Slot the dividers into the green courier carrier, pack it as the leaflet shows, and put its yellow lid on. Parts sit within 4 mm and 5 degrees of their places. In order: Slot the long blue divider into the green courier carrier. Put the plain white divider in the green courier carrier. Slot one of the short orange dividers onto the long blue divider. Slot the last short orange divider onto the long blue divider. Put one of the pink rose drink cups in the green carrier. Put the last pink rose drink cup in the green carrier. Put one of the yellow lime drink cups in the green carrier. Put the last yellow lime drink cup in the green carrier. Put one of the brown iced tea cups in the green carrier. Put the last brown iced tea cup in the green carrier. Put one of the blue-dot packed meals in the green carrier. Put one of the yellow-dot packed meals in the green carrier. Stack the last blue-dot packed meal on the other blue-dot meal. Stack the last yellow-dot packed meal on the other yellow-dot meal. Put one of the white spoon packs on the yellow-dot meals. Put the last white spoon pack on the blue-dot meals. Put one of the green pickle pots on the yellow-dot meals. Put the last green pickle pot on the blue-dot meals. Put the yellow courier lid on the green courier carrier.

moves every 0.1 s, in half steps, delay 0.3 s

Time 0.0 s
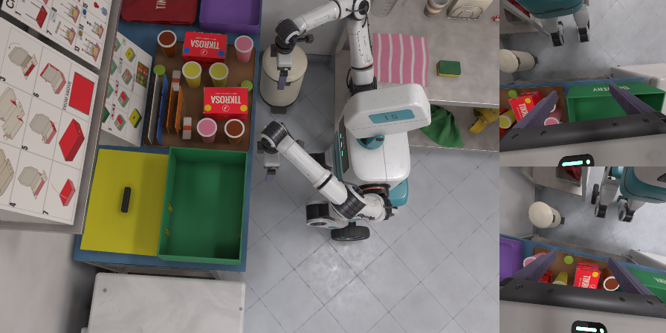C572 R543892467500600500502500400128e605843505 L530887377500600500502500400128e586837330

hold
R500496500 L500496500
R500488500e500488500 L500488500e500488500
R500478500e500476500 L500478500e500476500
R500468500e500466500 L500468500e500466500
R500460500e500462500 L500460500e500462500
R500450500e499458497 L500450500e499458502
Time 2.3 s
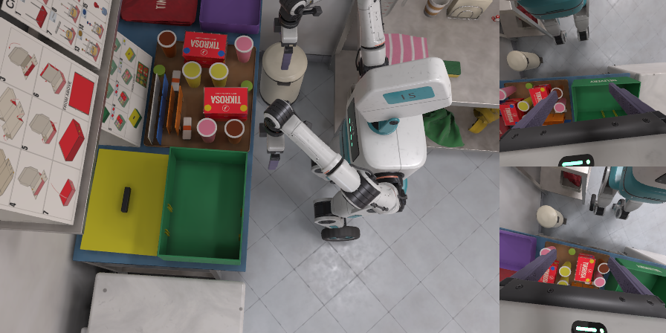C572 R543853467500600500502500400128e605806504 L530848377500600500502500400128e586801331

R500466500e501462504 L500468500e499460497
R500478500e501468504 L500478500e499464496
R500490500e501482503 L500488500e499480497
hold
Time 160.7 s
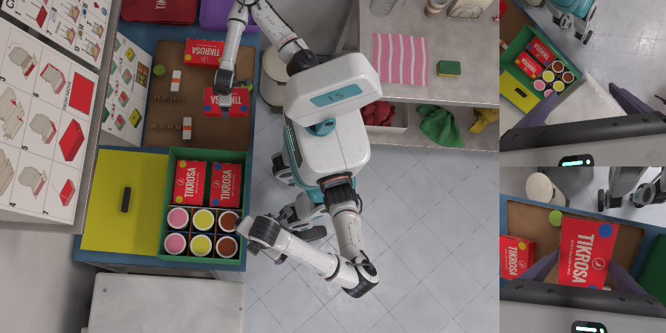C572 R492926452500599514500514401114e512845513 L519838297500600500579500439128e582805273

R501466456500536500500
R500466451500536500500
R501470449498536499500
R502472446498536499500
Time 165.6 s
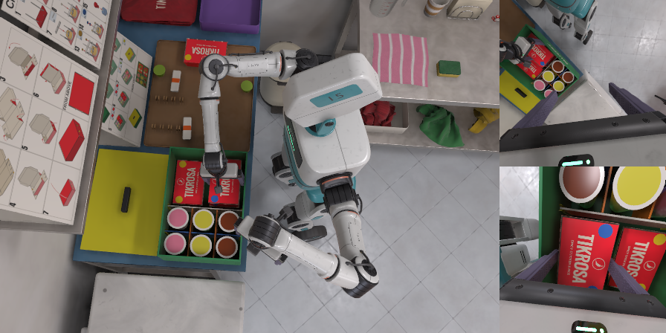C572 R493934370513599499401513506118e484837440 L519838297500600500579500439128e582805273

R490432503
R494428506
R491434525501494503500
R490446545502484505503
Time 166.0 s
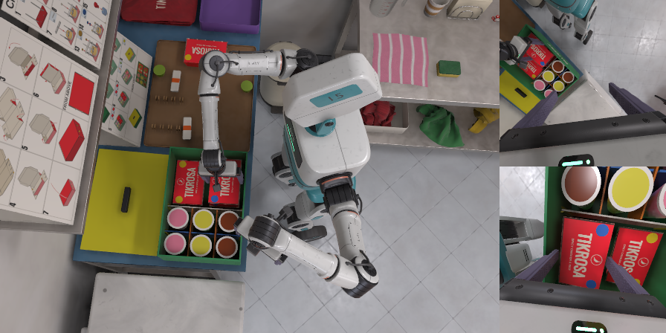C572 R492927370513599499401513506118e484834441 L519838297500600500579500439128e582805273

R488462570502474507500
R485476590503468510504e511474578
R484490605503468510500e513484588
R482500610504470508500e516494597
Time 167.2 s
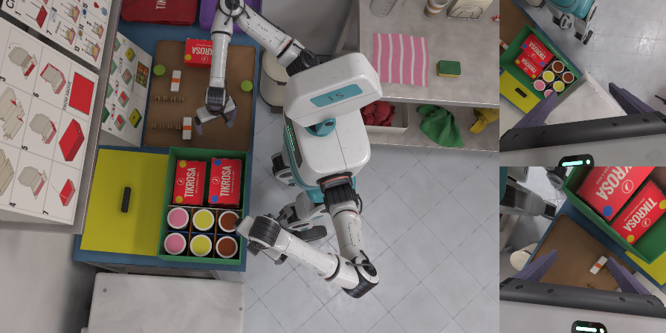C572 R482915425495600504412497453125e497827491 L519838297500600500579500439128e582805273

R482514610503468510500e594574587
R482514610505470510500
R482514610505470510500
R480514610505468510500
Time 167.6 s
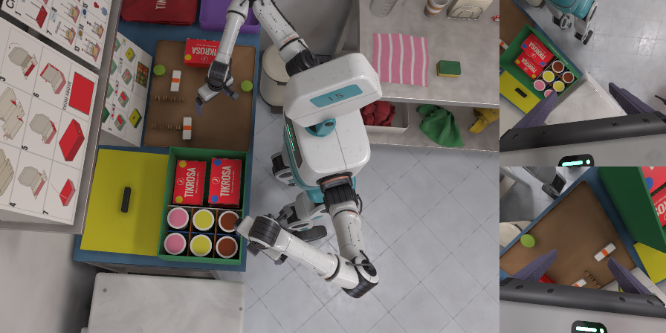C572 R479918448487599502426491433128e514836513 L519838297500600500579500439128e582805273

R480512610503468510500
R482514610503470510500
R482514610504474508500e582550508
R482516610504478508500e566542500
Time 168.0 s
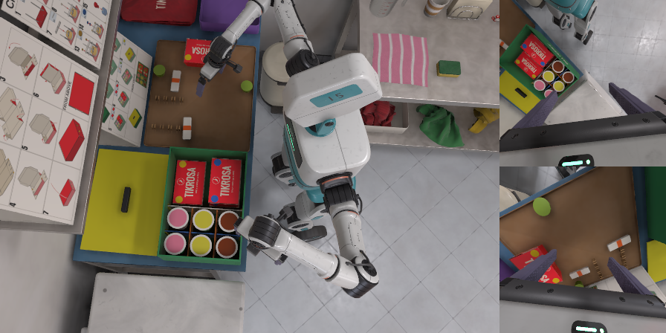C572 R475921472479598499446488417128e537853527 L519838297500600500579500439128e582805273

R483516608504478508500e556536497
R482518606504474508500e542526496
R483522596503472510500e531518496
R486524582503472510500e522512497
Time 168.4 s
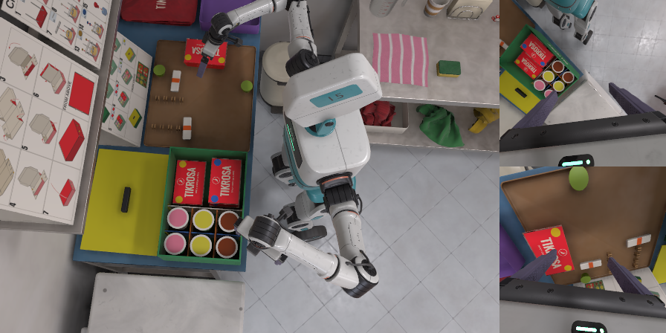C572 R471924499473596495466485407128e559867528 L519838297500600500579500439128e582805273

R491524556504476508500
R493522531504482508500
R497514514
R499504504502498501500
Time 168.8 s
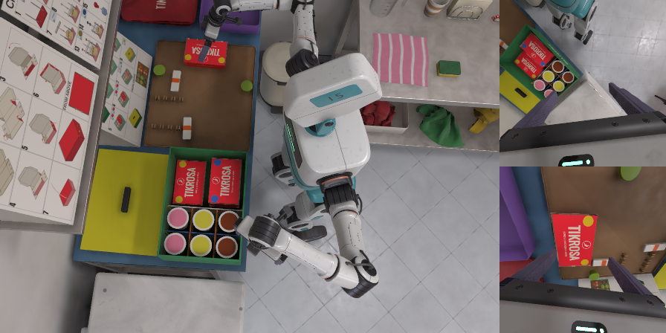C572 R468929515469595490485485402128e563869528 L519838297500600500579500439128e582805273

hold
hold
R501522498
R501546496
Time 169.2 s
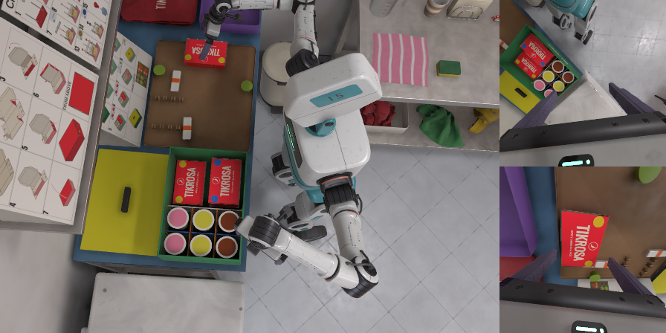C572 R468931518468594489491486401128e564870528 L519838297500600500579500439128e582805273

R501558498
R500558500e490476505
R500546500500498500500e487468506
R502532501500500500482e490474505
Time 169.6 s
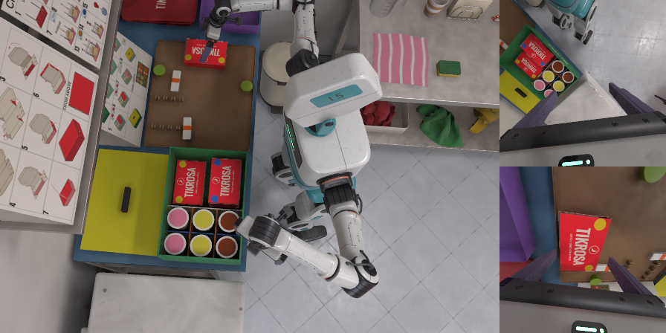C572 R468938517468594490491486401128e564869528 L519838297500600500579500439128e582805273

R500518500e490484503
R501508498e493488502
hold
hold
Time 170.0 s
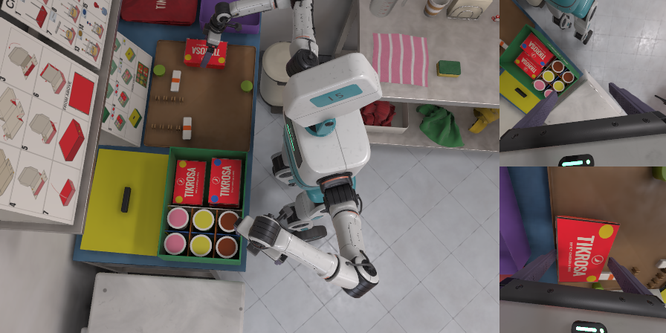C572 R468947518468594490491486401128e561863529 L519838297500600500579500439128e582805273

hold
hold
R500500500500500500494
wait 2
R500472500
R499442497
R498414489
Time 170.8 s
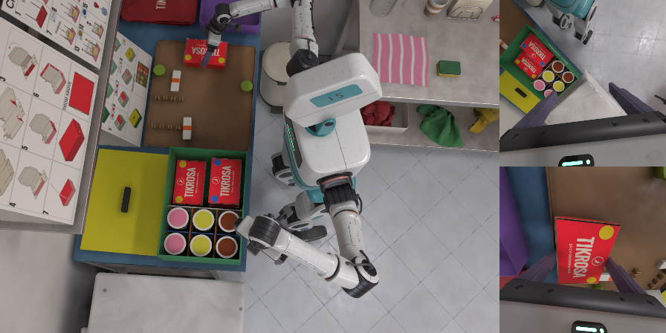C572 R468948517468594490491486401114e561862529 L519838297500600500579500439128e582805273

R499398478e509504499
R496400463e498506499
R495410449500506500500e491500501
R493426436500518500500e476492502
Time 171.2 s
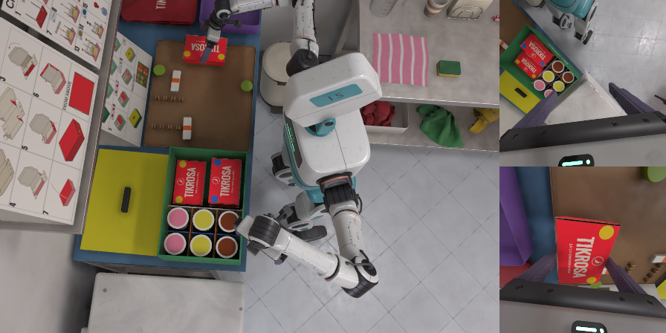C572 R468934516468594490491486401114e564863529 L519838297500600500579500439128e582805273

R491440425499530502500e470490502
R490454414499536502500
R489464405498536499500
R492478397498534499500
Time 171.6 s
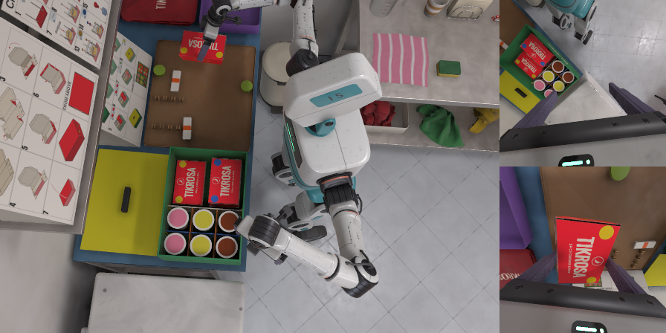C572 R467918506468594492484487402114e561862529 L519838297500600500579500439128e582805273

R491484395498532499500
R491486395497530501500
R491488395497532501500
R493490394498532499500
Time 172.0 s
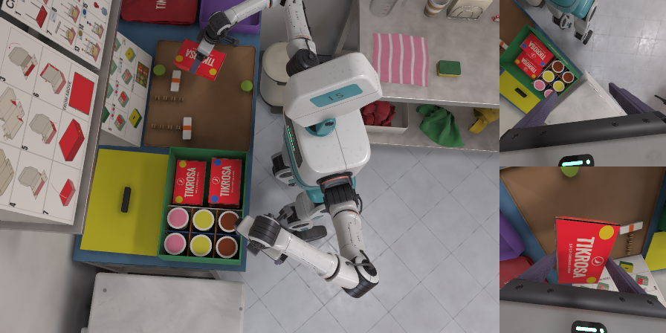C572 R465910483467594503456487411114e542854528 L519838297500600500579500439128e582805273

R491490393500532500500e382450433
R491490393500532500500e388450420
R493488395497532501500e401458410
R493488394497532501500e410464400
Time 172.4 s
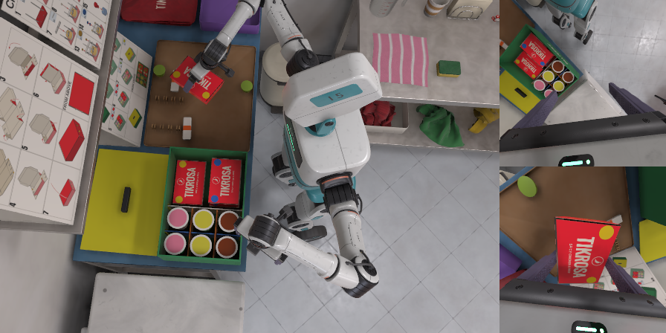C572 R463908463468594509438487423114e523847521 L519838297500600500579500439128e582805273

R493488394499532502500e420468391
R491488393499532502500e432476387
R493488394497532501500e444484383
R493490394498532499500e455486380
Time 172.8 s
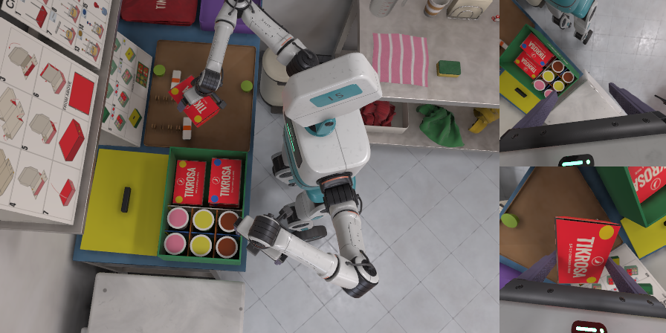C572 R461906440471594517421487441114e500838500 L519838297500600500579500439128e582805273

R493490394500530500500
R493488394499526502500
R493490394499522504500
R493494394499522502500
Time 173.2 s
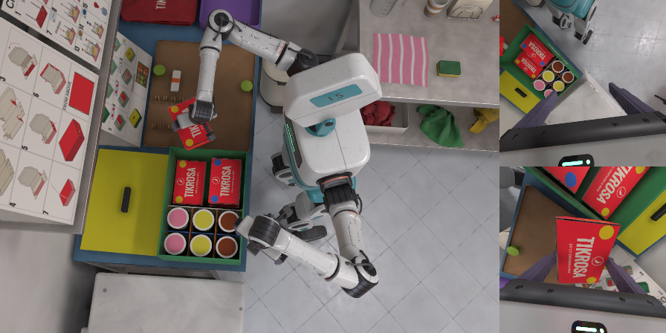C572 R459904417477594524408487462114e487833474 L519838297500600500579500439128e582805273

R493496394497524501500
R494500404497526501500
R495506420499528502500
R494512445499524502500
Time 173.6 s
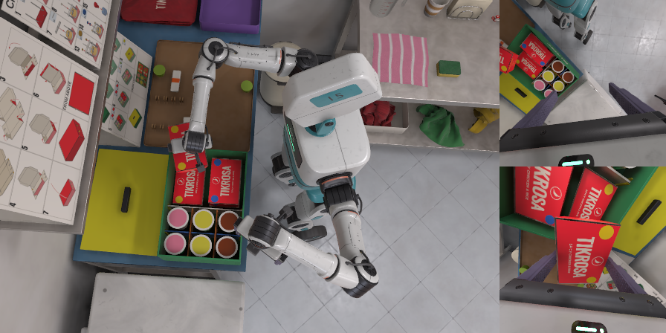C572 R458902393482594529403487481114e484834447 L519838297500600499579500439128e582805273

R496514469499518502500
R498510489
R498502499499502502500
hold
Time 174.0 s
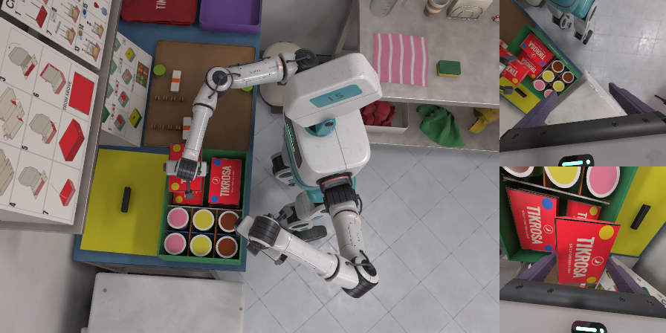C572 R457904375488594532401487501114e487837426 L519838297500600500579500439128e582805273

hold
R498514499
R498536499
R500556500
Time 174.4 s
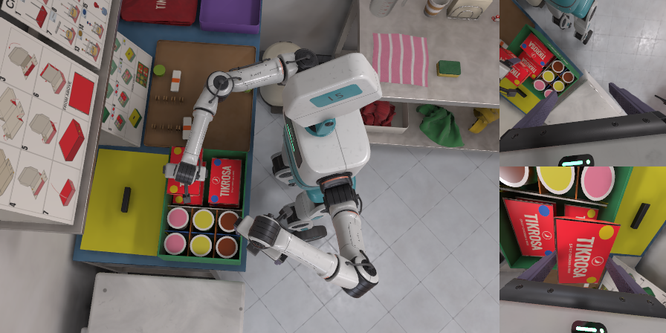C572 R456905374489594532401486506114e488838424 L519838297500600500579500439128e582805273

R501566498
R503568499
R500566500
R500556500
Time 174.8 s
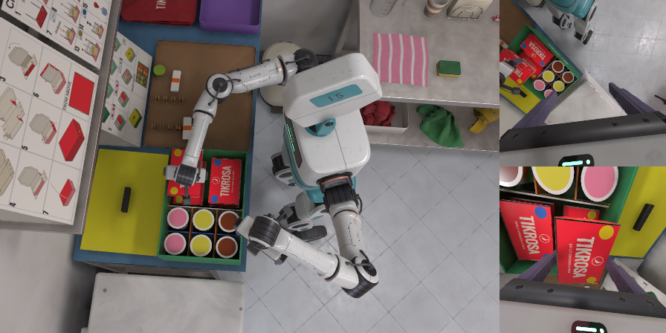C572 R456913374489594532401486506114e487842424 L519838297500600500579500439128e582805273

R500542500
R500530500
R500524500500502500510
R500516500500500500504
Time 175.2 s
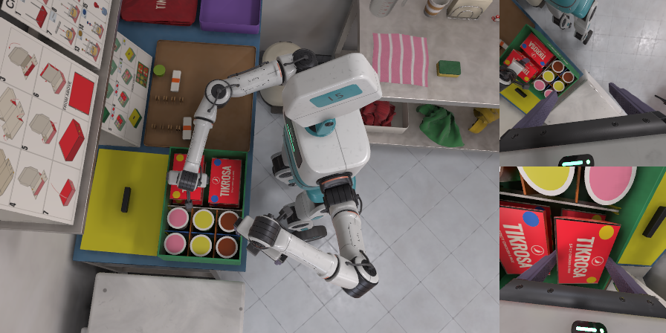C572 R456928374489594532401486506114e487851422 L519838297500600500579500439128e582805273

R500508500
R500502500500500500500
hold
hold
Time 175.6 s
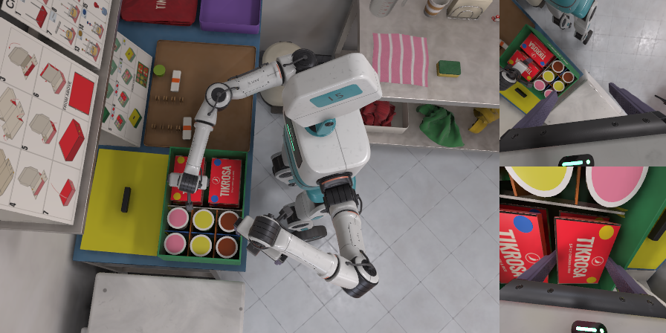C572 R456933374489594532401486506114e487853422 L519838297500600500579500439128e582805273

hold
hold
hold
R500480494
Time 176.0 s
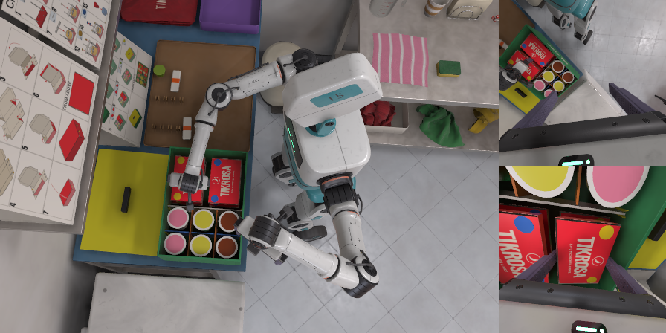C572 R457933374489594532401486506117e487853422 L520838297500600500579500439128e582805273

R505456485
R507436481
R508432490500500500490
R498432523498500499500
R490436558494500498477
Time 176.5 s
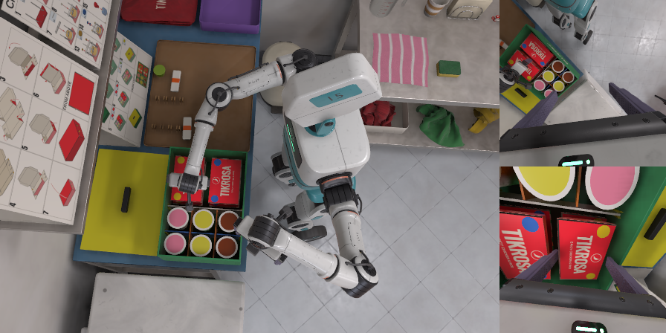C572 R457927372489594532401486506118e488851421 L519838297500600500579500439128e582805273

R485458584492500497500
R482480598491500495473
R483498602493500495500
R482506604493500495489
